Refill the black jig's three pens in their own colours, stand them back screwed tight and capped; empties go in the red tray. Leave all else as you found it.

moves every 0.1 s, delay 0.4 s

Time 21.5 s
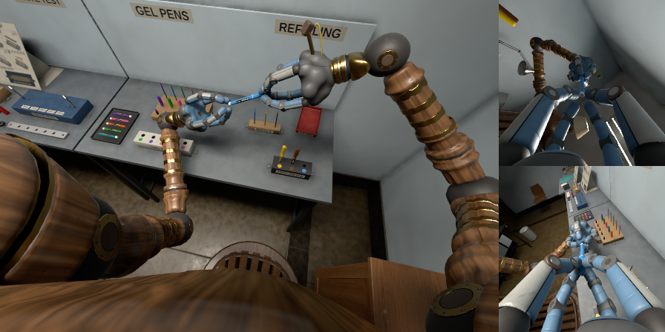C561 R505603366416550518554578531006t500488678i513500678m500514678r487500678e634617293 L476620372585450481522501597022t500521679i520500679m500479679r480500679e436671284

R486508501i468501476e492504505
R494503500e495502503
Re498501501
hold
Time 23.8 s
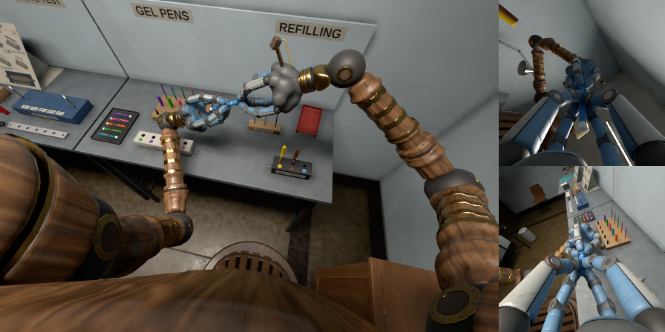C561 R494609368415550519553579532006t500488678i513500678m500514678r487500678e628620298 L477620372585450481523501597005t500512678i512501678m500488678r487500679e437671284

R505496497
hold
hold
hold
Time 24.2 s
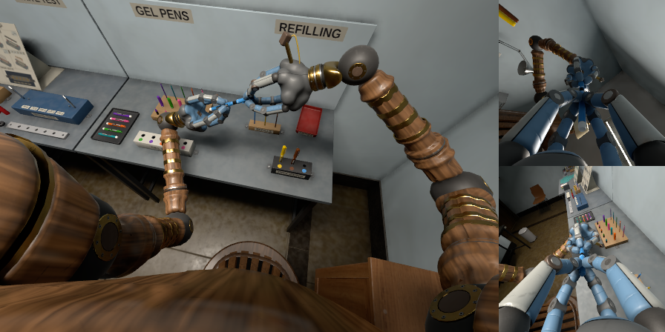C561 R499606367415549519553579532006t500488678i513500678m500514678r487500678e631619295 L476620372585450481522501597005t500512678i512501678m500488678r487500679e436671284

R507495497t499517489i474502482m502471480r527498481 Lt500482489i472497481m500527481r529501480
R515493496500500499500t499514492i479502486m502476484r523498485 Lt500485491i477497485m500523485r524501484
R524500498500499493500t499511494i482502489m502479487r520498488 Lt500488493i480497487m501519488r521500487
R529513501500497486500t499510495i484502491m502481489r517498490e516474503 Lt500489494i482497489m501517490r519500489
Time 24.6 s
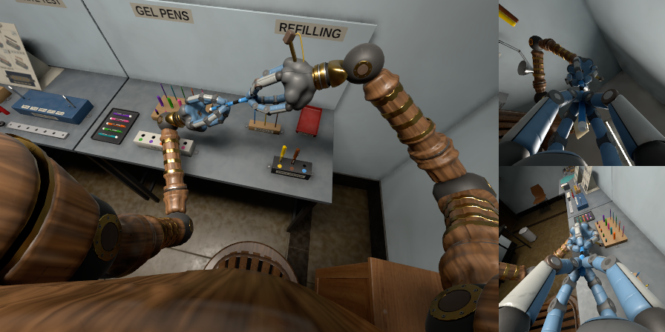C561 R500605367415549519553579532006t500488678i513500678m500514678r487500678e631619295 L476620372585450481522501597005t500512678i512501678m500488678r487500679e436671284

R521532508500496480500t499509495i486503492m502483490r515499491e510468513 Lt500494497i489498494m501510494r512500494
R510549513501495475500t499509495i487503493m502485491r514499492e499467524
R504557515500493473500t499508496i488502493m502486492r513499493e490468532 Lt500493496
R504558515499493473500r512499493e483470535 Lr513500493
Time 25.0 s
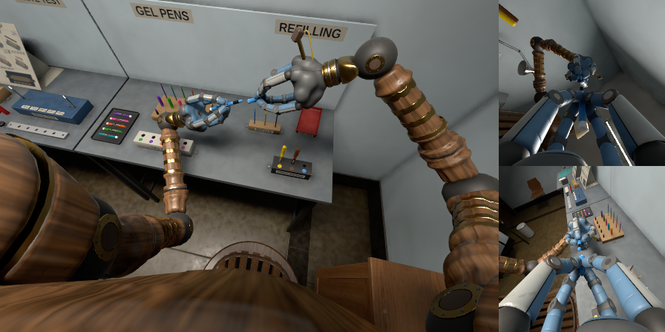C561 R510607366420558517560573533007t500487679i513500678m500514678r487500678e636613294 L476620372585450481522501597006t500512678i512500679m500487678r487501679e436671284

R504558514499493473500i489502493m501487492e477473536
R505557513499493473500t499507496i489502494m501487493e470474538
R505557514498492473500m501488493r511499494e464478538
R504557514498492474500e456485537
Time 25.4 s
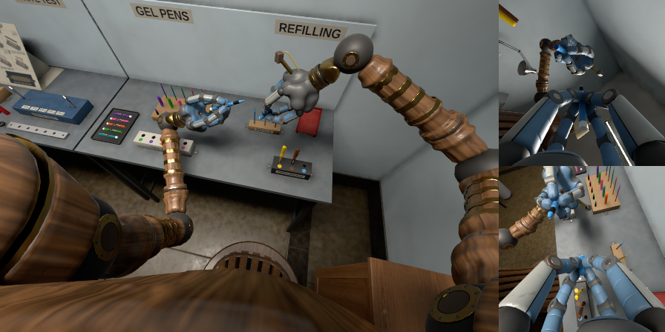C561 R514632373446584510579546540008t500487679i514500679m500514678r486500678e633600306 L476620372585450481522501597007t500513678i513500679m500487679r486500679e436671284

R503556512498493477500e457494530
R502551509498495482500i489502494r511500494e462501522
R502538504499497490500e475506512
R501524500500499496500i490502494
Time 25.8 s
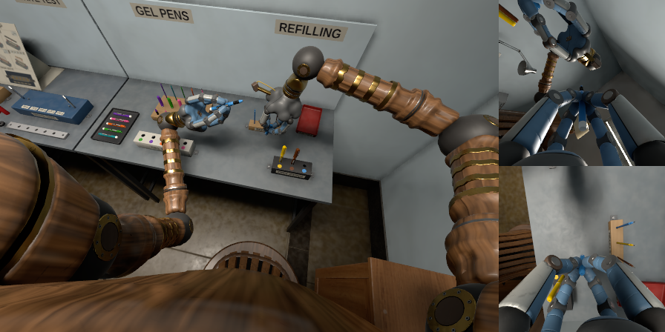C561 R518662380487599502586511551008t500487679i514500679m500514678r486500678e618592321 L476620372585450481522501597007t500513678i513500679m500487679r486500679e436671284

R501511498
hold
hold
hold
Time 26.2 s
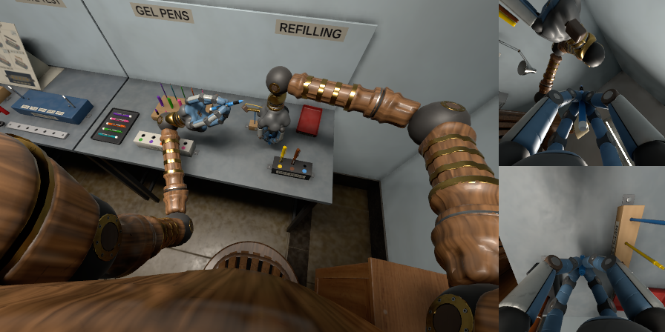C561 R520677382500600499584500554008t500487679i514500679m500514678r486500678e608593327 L476620372585450481522501597007t500513678i513500679m500487679r486500679e437671284

R500502500500500501500
R500505500
R500506499499500502500
R500506498t500505497i492501496m501491495r508500496
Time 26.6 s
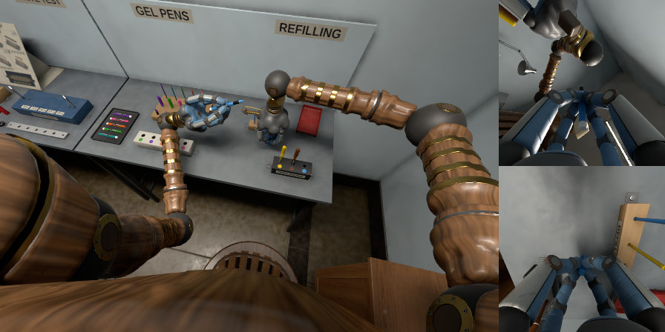C561 R520677382500600500584500554008t500487679i514500678m500514678r486500678e607594327 L476620372585450481522501597007t500513678i513500679m500487679r486500679e437671284

R501504499499500501500t500502499i497500499m500497499r503500499
Rt500499500i501500500m500501500r499500500
Rt500499500i501500500m500501500
Rt500498499i502500499m500502499r498500499
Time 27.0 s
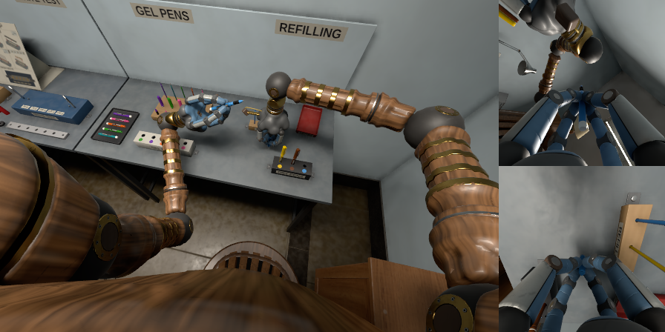C561 R519680382498600498584503554008t500487679i514500678m500514679r486500678e607596326 L476620372585450481522501597007t500513678i513500679m500487679r486500679e437671284

Rt500498500i502500500m500502500r498500500
Rt500495500i505500500m500505500r495500500
Rm500504500
Ri502500500m500502500r497500500
hold
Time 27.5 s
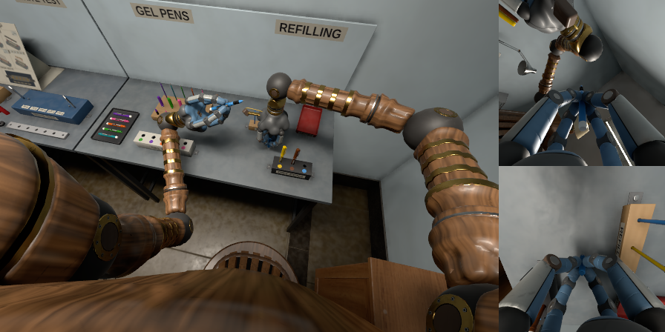C561 R519681382498600498584503554013t500484679i516500678m500517678r484500678e607596326 L476620372585450481522501597007t500513678i513500679m500487679r486500679e437671284

R500497499
R500490499
R500480498
R500464498501501501500e507483502
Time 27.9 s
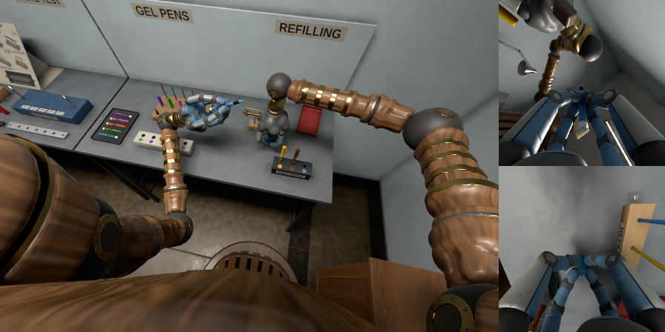C561 R519681382498600498584503554021t500480679i520500678m500520679r480500679e607596326 L476620372585450481522501597007t500513678i513500679m500487679r486500679e437671284

R499450496501503504500e512479500
R496443492501509512500e524488490
R492443488502515519500e532502480 Li489500494r514500492
R491445485501518524500e535515472
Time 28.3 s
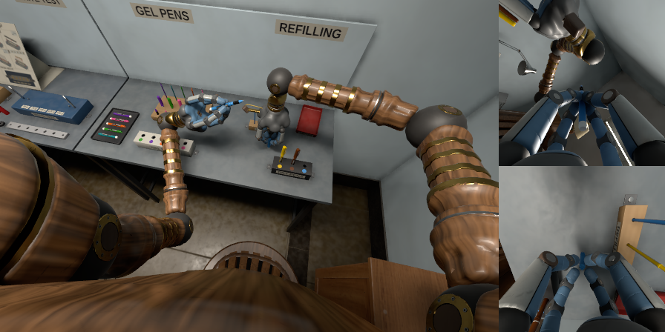C561 R519669382496600499585504553021t500480679i520500678m500520679r480500679e609592327 L476620372585450481522501597007t500513678i513500679m500487679r486500679e437671284

R490447484500519527500i501500500e532525468
R489449484498519528500e528531466
R487449484496518529500e521536466
R487449484494517530500e515539466
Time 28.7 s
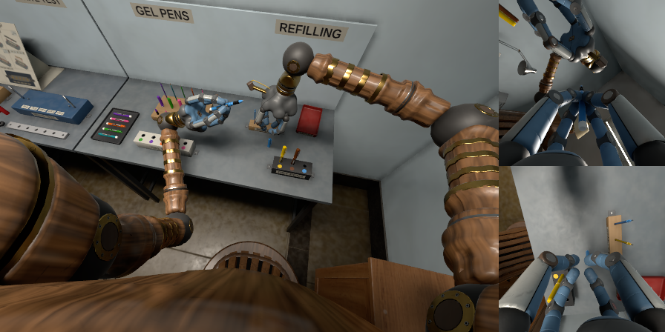C561 R515647378472596504590524536021t500480679i520500678m500520679r480500679e622591319 L476620372585450481522501597007t500513678i513500679m500487679r487500679e437671284

R487450485493516530500e508541468
R485453486492514530500e500542472
R482460488492511527500e493540477
R481478493494507518500e489529488
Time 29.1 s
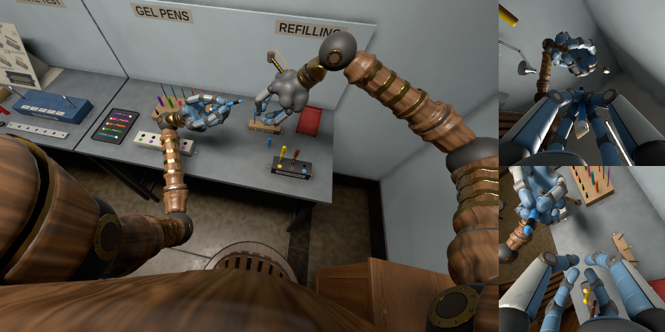C561 R508623371437577513578562510021t500480679i521500678m500520679r480500679e632605305 L476620372585450481522501597007t500513678i513501679m500487679r487500679e436671284

R481496499497503509500e488517498
R487502501
hold
hold
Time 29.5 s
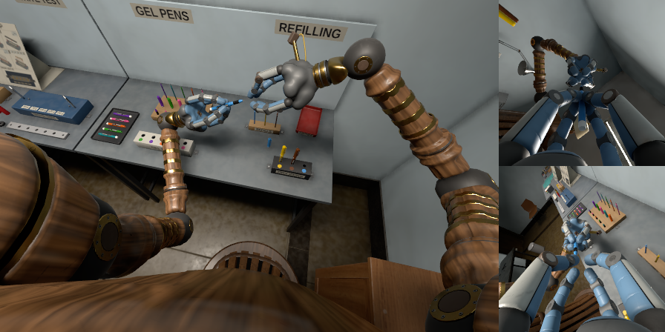C561 R501607367417552519551585490021t500480679i521500678m500520679r480500679e630619296 L476620372585450481522501597007t500513678i513501679m500487679r487500679e436671284

hold
hold
R496502499
R491505500
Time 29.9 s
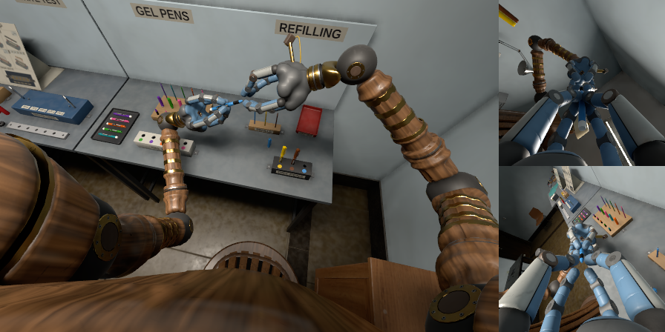C561 R498607367415550519549587489021t500480679i521500678m500520679r480500679e629621296 L476620372585450481522501597007t500513678i513501679m500487679r487500679e436671284

R485509502501500501500
R482511503 Li488498493m500511494
R484509501
R489505500t500503500i498500500m500498500r502500500
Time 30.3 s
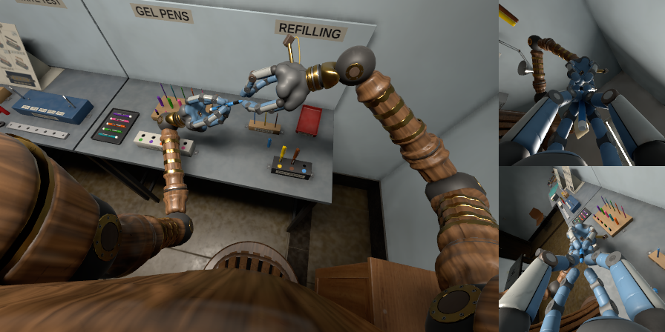C561 R496608368415550519549587490021t500480679i521500678m500520679r480500679e627622297 L476620372585450481522501597007t500513678i513501679m500487679r487500679e436671284

R495502499t500505500i496500500m500496500r504500500
Rt500505500i496500500m500495500r505500500
R501499499t500505500i495500500m500495500r505500500
Rt500505500i495500500m500495500r505500500
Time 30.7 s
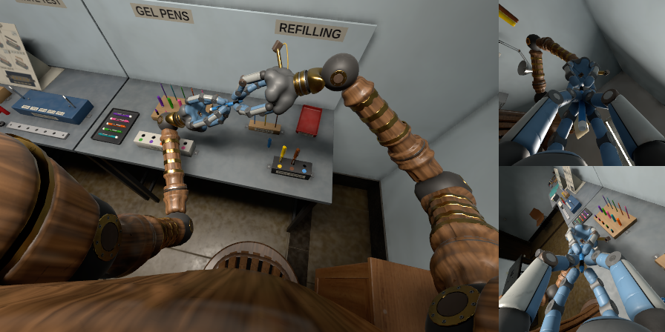C561 R489613369415549519548587490018t500482679i520500679m500519679r481500679e623624299 L476620372585450481522501597007t500513678i513500679m500487679r487500679e437671284

Rt500505500i495500500m500495500r505500500
Rt500500499i495500500m500499500r505500500
Rt500503498i497500498m500496498r503500498
Rt500507496i493500495m500491495r507500495
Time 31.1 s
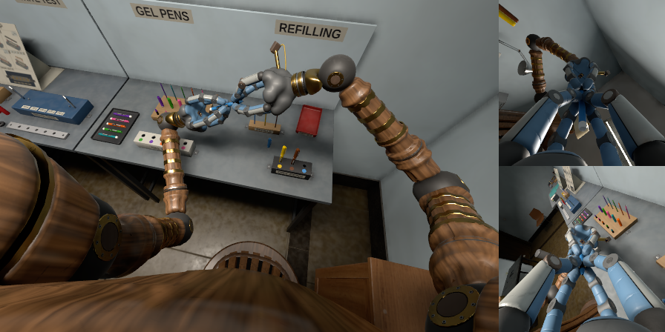C561 R489613369415549519548587490008t500487679i515500679m500515679r486500679e623625299 L476620372585450481522501597007t500513678i513500679m500487679r487500679e436671284

Rt500510495i489500493m500487493r511500493
R500500499502499500500r511500493 L500499499498501500500
R500499499513493498500i489500494m500487493e503497500 L500499499488507503500
R500499499525486495500r510500494 L500499499476514506500
R500499498533481492500r510501495 L500499498467519507500
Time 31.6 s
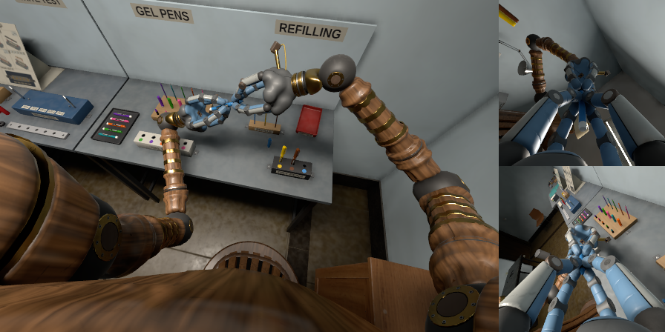C561 R489613369415549519548587490006t500488679i514500679m500514679r487500679e623625299 L476620372585450481522501597007t500513678i513500679m500487679r487500679e436671284

R500499498537479491500e505493502 L500500498463521508500
R500499499538478491500i490498494m503488493r511503494 L500499499462522509500
R501499499539478491500e504493502 L500499499461522509500
R500500499539477491500 L500499499461523509500
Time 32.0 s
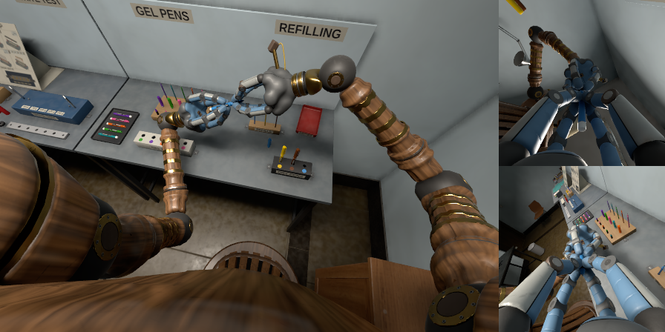C561 R489612369415548519552583520005t500489679i513501678m498513679r488498678e624623299 L476620372585451482535527589007t500512678i513500679m500487679r487500679e436671284

R500500498539477491500e503494502 L500499498461523509500
R500499499539478491500 L499499499461522509500
R500499499539478491500e504493501 L500499499461522509500
R501499498539477491500i491497495r511503494 L500499499462523509500
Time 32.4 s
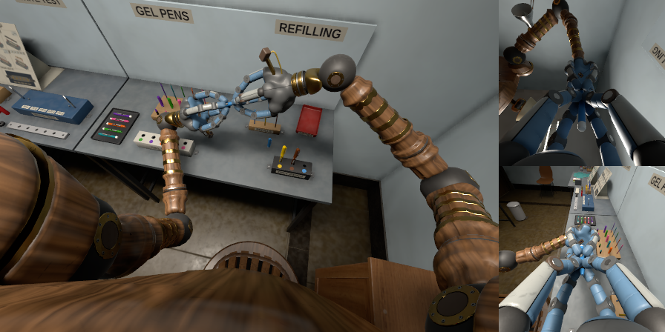C561 R489612369415549520544546577005t500489679i512501678m499513679r488499679e626620300 L476620372585451482551575542007t500512678i513500679m500486679r487500679e436671284

R501499498539477491500 L500499499462523509500
R500499499539478491500e503494502 L500499499461522509500
R500499499539478491500 L500499499461522509500
R500499499539478491500 L500499498461522509500
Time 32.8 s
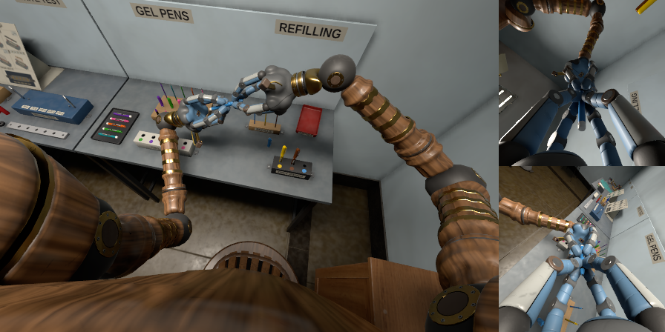C561 R489613369415549520515487598005t500489679i512501678m499513679r488499679e628617300 L476620372586452482543587475007t500512678i513500679m500486679r487500679e435671284

R500499499539478491500e503493502 L500499499461522509500t499494497i488500494
R500499498539477491500 L500499499461522508500
R501499498539477491500 L500499499461522508500
R501500499539478491500e501495502 L500500499461523509500
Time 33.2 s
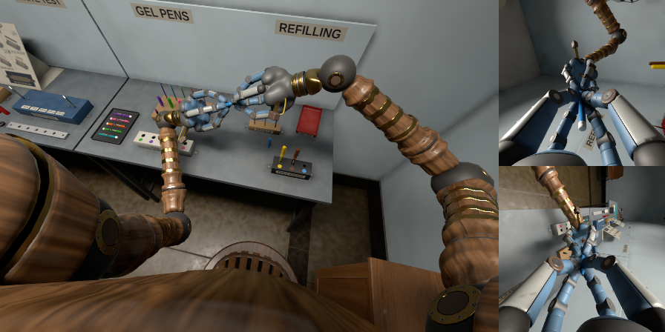C561 R489612369415549520479434572005t500489679i513500678m499513679r488499679e629615300 L476620372586453480513558419007t500512678i513500679m500487679r487500679e435671285

R500499499539478491500 L500500499461523509500
R500499499539478491500m503488493r511504494e502494502 L500499499461522509500
R500499498539478491500 L500499499461522509500
R500499498539478491500 L500499499462522509500
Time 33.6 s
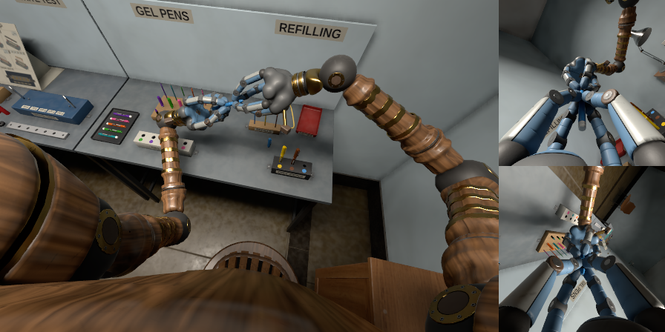C561 R489612369415549520453413511005t500489679i513500678m499513679r488499679e631613301 L476620372586452480477501403007t500513679i513501679m500487679r487500679e434671285

R500499499539478491500e502495501 L500499499462522509500
R500499499539478491500 L500499499461522509500
R500499498539478491500 L500499499461522509500
R500499498539478491500e502496501 L500500499461522509500
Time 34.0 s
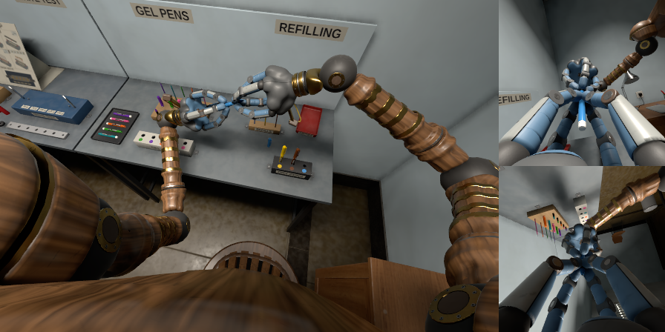C561 R489612369415549520449434445005t500489679i513500678m500513679r488500678e632611301 L476620372585452479451444433007t500513679i513501679m500487679r487500679e434671285

R500499499539478491500 L500499499461522509500
R501500499539477491500 L500499499461522509500
R501500499537479491500e501497501 L500500498463521508500
R500499499533482492500 L500500498467519507500i488498493m500510495
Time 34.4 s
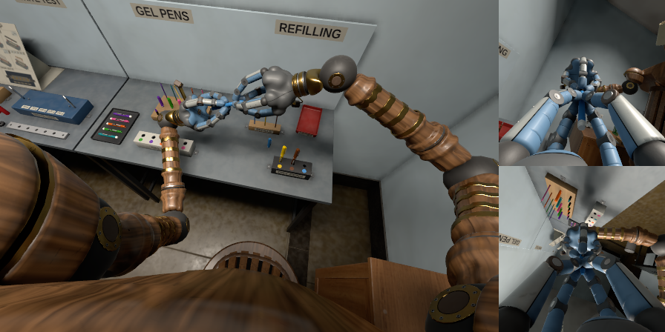C561 R489612369415548520470486406005t500489679i513500678m500513679r488500678e633609301 L476620372585451479449414495007t500513679i513501679m500487679r487500679e433671285

R500499498523487495500t500504498i495499497m501493496r505501497 L500499499477513505500
R500499499511494498500t500499500i499500500m500499500r501500500 L500499499490506503500
Ri501500500m500501500r499500500
Rt500499500i501500500m500502500r498500500
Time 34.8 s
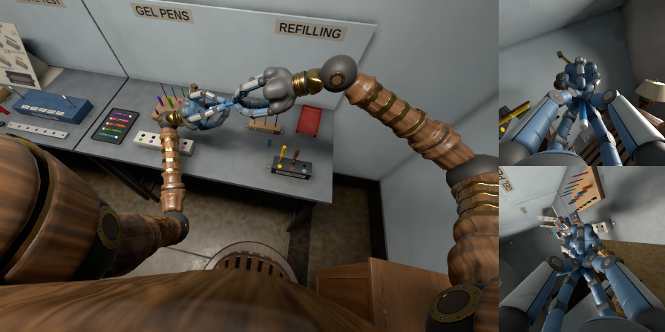C561 R489612369415549520507549413005t500489679i513499678m501513679r488500678e634607301 L476620372584450480472428564007t500513679i513500679m500487679r487500679e433671284

Rt500498499i502500499m500502499r498501499
Rt500497499i503500499m500503499r497501499
Rt500495500i505500500m500504500r496500500
Ri503500500m500503500
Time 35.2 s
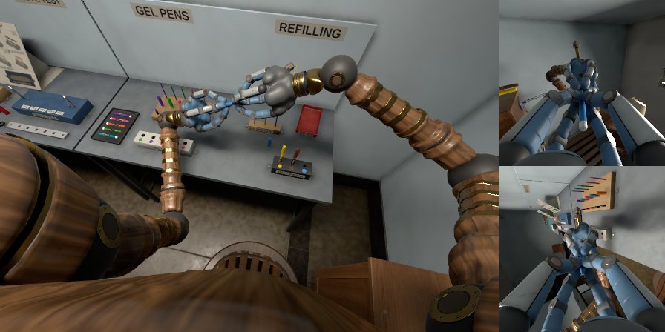C561 R490612369415548520513557419009t500487679i515500679m500515680r486500679e634608301 L476620372584450480478433571007t500513679i513500679m500486679r487500679e433671285

hold
hold
Ri500500501r499500500
hold
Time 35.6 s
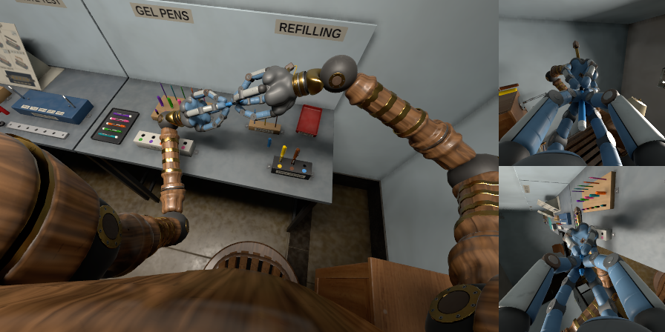C561 R489612369415548520513556418018t500482679i519500678m500519679r482500679e634608301 L476620372584450480478433571007t500513679i513500679m500486679r487500679e433671285

hold
R500499498487507503500e500498501 L500499499512493497500
R500499498474514506500 L500499499525485494500
R500499499467519507500 L500499499533481492500
R500500499463521508500e498503500 L500499499537479491500
R500500498462522509500 L500499499538478491500
R500499498462522509500 L500499498539477491500
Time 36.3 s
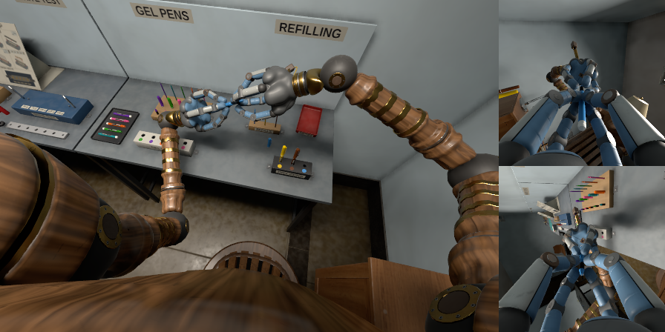C561 R489612369415548520505545411018t500481679i519500679m500519679r481500679e634607301 L476620372584450480470426560007t500513679i513500679m500486679r487500679e433671285

R500499498461522509500e498503501 L500499498539477490500
R500499499461522509500 L500499498538478490500
R500499499461522509500 L500499499538478491500
R499499499461522509500e497503500 L500499499539477491500
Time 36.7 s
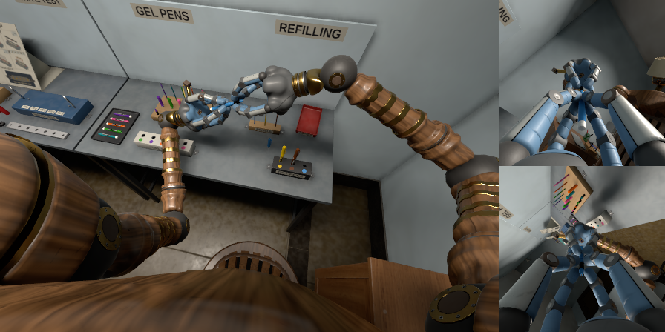C561 R490612369415548520471489405018t500481679i519500679m500519679r481500679e633610301 L476620372584450480449414499007t500513679i513500679m500486679r487500679e434671285

R499499498462522509500 L500499499539478491500
R500500498462522509500 L500500498538478491500
R500500499461522509500e498504500 L500500499538477491500e497501501
R500499499461522509500 L500499499538477491500
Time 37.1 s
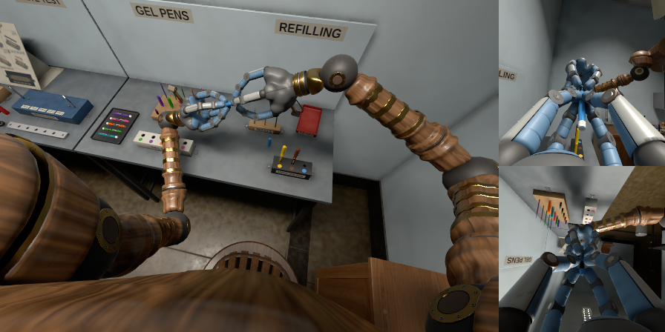C561 R490612369415548520450435443018t500481679i519500679m500519679r481500679e632611301 L476620372584450480450442436007t500513679i513500679m500486679r487500679e434671285

R500499499462522509500 L499499499539478491500
R500499499462522509500e497504500 L500499498539478491500
R500499498461522509500 L500499499538477491500i488500493m501511494
R500499498461522509500 L500499499538477491500
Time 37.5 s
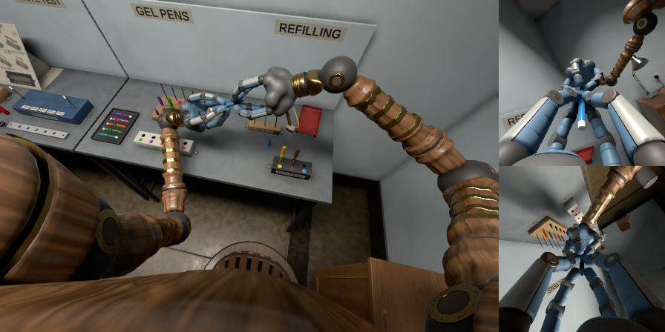C561 R490612369415549520454413516018t500481679i519500679m500519679r481500679e631613300 L476620372585451480479504402007t500513679i513500679m500486679r487500679e434671285

R500500498461523509500e495506500 L500499498539478491500
R500500499461523509500 L500500498539478491500
R500499499462522509500e496505500 L500500499538477491500
R500499499462522509500 L500499499538477491500
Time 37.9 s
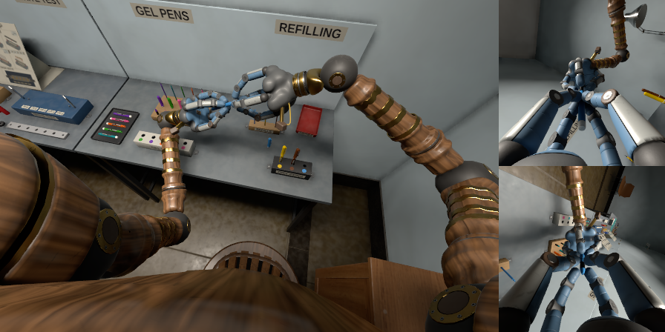C561 R490612369415549520477431569018t500481679i519500679m500519679r481500679e630615300 L476620372585451480512553416007t500513679i513500679m500486679r487500679e435671285

R500499499462522509500e496506499 L501499499538478491500
R500499499461523510500 L501499499538478491500
R500499499464522509500e496506499 L500499499536478492500
R500499498468519508500 L500500499533481493500
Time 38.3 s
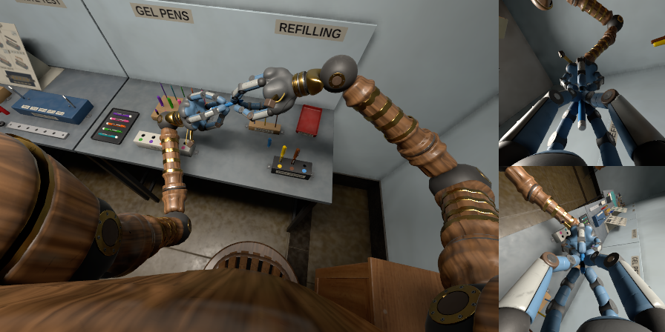C561 R490612369415549520513483598018t500481679i519500679m500519679r481500679e628618300 L476620372585451480543585469007t500513679i513501679m500487679r487500679e435671284

R500499498477513506500t500505500i494500500m500495500r504500500 L500500499523487495500
R500500499490506502500 L500499499510494497500
R500500499498501500500t500505500i494500499m500495500r505500500
Rt500505500i494500499m500495500r505500500
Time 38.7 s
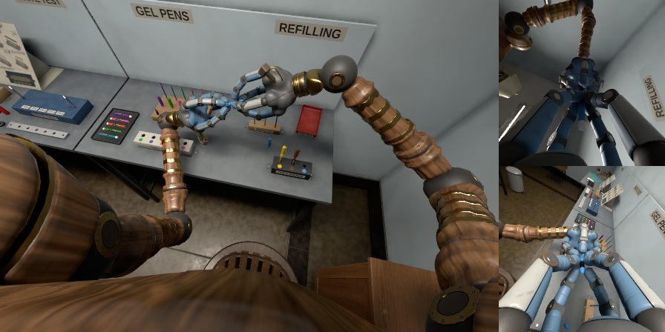C561 R490612369415549521543540581018t500481679i519500679m500519679r481500679e626621299 L476620372585451481553578534007t500513679i513501679m500487679r487500679e436671285

Ri499500500m500495500r505500500
Rt500502499i498500499m500498499r502500499
Rt500505497i493500496m500493496r506500496 Li488498493m499511494
Rt500508495i488500493m499489493r510500494
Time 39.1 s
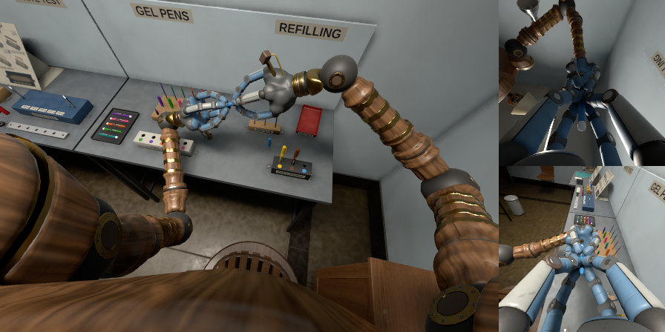C561 R490612369415549520548553570009t500486679i514500679m500515679r485500679e626621299 L476620372584450480552570549007t500513679i513501679m500486679r487500679e436671285

R500499499507496498500t500506497i490500495m499491495r507500496 L500499499494504502500
R500499499519489496500t500505496i491500495e503495501 L500499499482510505500
R500499498529483493500t500506496m500492495r508500495 L500499499471516507500
R500499498535480492500t500507496i490501494m500491494r509500495 L500499498465520508500
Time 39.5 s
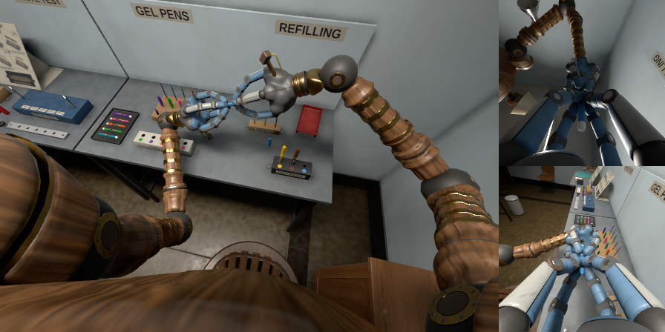C561 R490612369415549520547553570005t500488679i512500679m500513679r487500679e626621299 L476620372585450480552570549007t500513679i513500679m500486679r487500679e436671285

R500499499538478491500i489501494m500490494r510499494e504493502 L500499498462522509500
R501499499538478491500t500508496m500489494 L500499499461523509500
R501499499538478491500e504492502 L500499499462523509500
R500499499539477491500 L499500499462523509500
